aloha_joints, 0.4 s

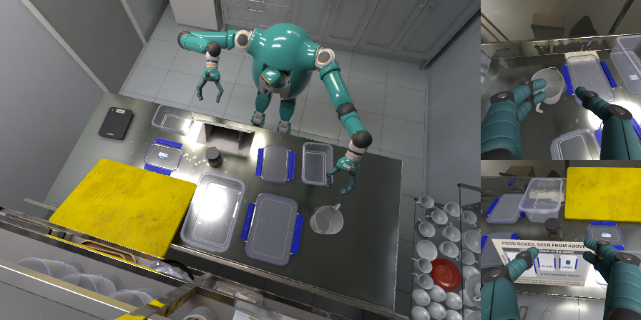R joints 60 86 -13 133 75 -83 141, 459 -265 1191, 76 12 -63, 18 -98 3, 70, tips 0 -44 146, 12 43 147, -12 43 147. L joints 78 51 0 57 44 -84 81, 709 448 1194, 75 -5 -66, -9 -100 -2, 44, tips 0 31 145, 12 -30 146, -12 -30 146. Torso joints 478. Base. Camera 1086 180 2246, -32 -16 -93, -35 94 -4
[1.353, 0.889, 0.004, 0.999, 0.762, -1.465, 1.415, 0.35, 0.000, 0.031, 0.145, 0.012, -0.030, 0.146, -0.012, -0.030, 0.146, 1.054, 1.500, -0.233, 2.319, 1.311, -1.447, 2.469, 0.55, 0.000, -0.044, 0.146, 0.012, 0.043, 0.147, -0.012, 0.043, 0.147, 0.478, 0.000, 0.000, 0.000]

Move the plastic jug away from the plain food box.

[1.352, 0.888, 0.005, 0.999, 0.762, -1.464, 1.415, 0.35, 0.000, 0.031, 0.145, 0.012, -0.030, 0.147, -0.012, -0.030, 0.147, 1.055, 1.500, -0.234, 2.319, 1.310, -1.448, 2.469, 0.56, 0.000, -0.045, 0.146, 0.012, 0.043, 0.147, -0.012, 0.043, 0.147, 0.478, 0.004, 0.067, -0.057]
